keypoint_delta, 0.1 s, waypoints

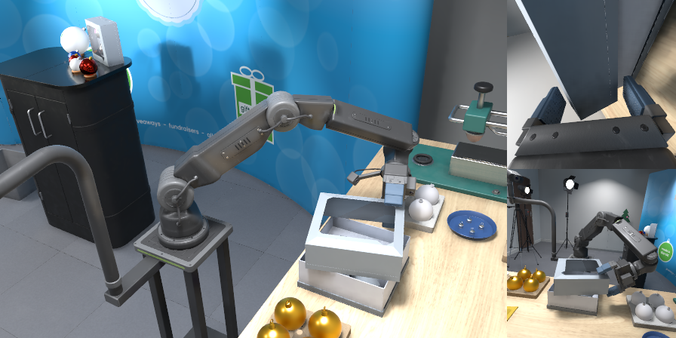R 280 674 916, -25 42 -87, 12 91 41, 94. Camera 790, -3 51 86, 100 6 0

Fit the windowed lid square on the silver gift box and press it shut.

R501501501501516508498484492
